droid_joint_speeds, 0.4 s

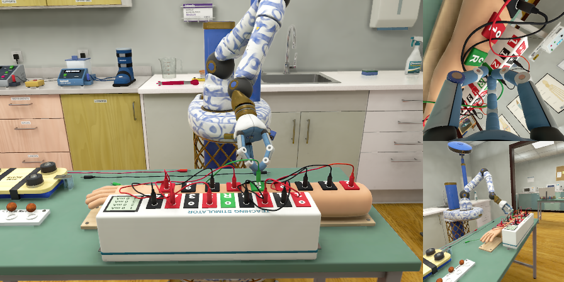R joints -49 43 -46 130 -29 -39 48, 590 84 947, 75 13 -65, 64 11 76, 6, tips 0 -19 147, 7 0 142, -7 0 142. Torso joints 580. Base. Camera 1356 -24 1297, -94 -1 -34, -1 100 -2

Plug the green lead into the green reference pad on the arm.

[0.03, 0.07, 0.03, -0.03, 0.03, -0.03, 0.00, 1.00, 0.000, 0.000, 0.000, 0.000, 0.000, 0.000, 0.000, 0.000, 0.000, 0.000, 0.000, 0.000, 0.000]
